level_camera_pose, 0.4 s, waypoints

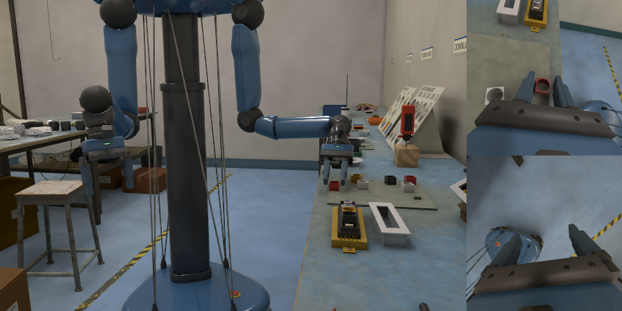R -316 262 986, 14 97 -19, -79 -1 -62, 94. L 291 298 1156, -25 61 -75, -95 0 31, 38. Base. Camera 330, 0 19 98, 100 2 0
R421565496514597481421499438094 L573574539475561425405500531038 B500500500

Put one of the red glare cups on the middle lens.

L573575539475561425405500531038
